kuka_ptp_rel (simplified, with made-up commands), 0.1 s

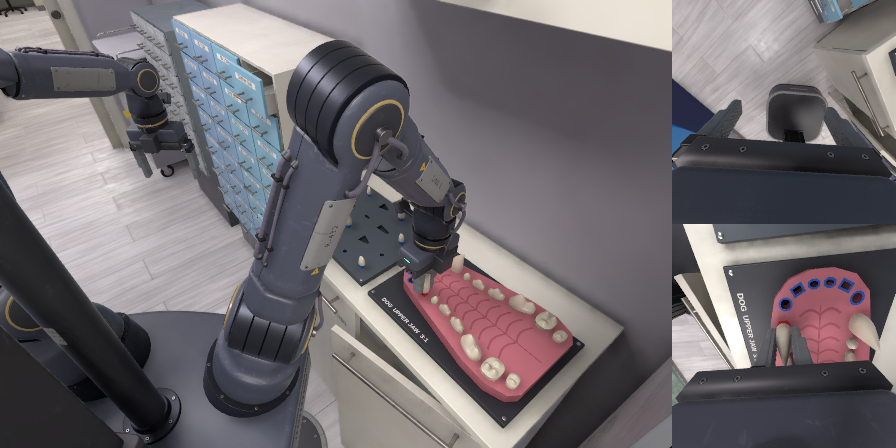R joints 3 5 -45 120 -15 42 -79, 258 -447 840, 0 -1 -100, 67 -74 0, 18. L joints -22 24 -5 93 -18 70 25, 456 134 955, 0 0 -100, 0 -100 0, 110. Torso joints 427. Base. Camera -257 -352 1454, 74 11 -66, 11 -99 -4

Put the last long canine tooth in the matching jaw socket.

R: PTP_REL {A1 0.24, A2 0.49, A3 0.04, A4 0.11, A5 0.42, A6 -0.55, A7 -0.31}
R: GRIP(0.3)
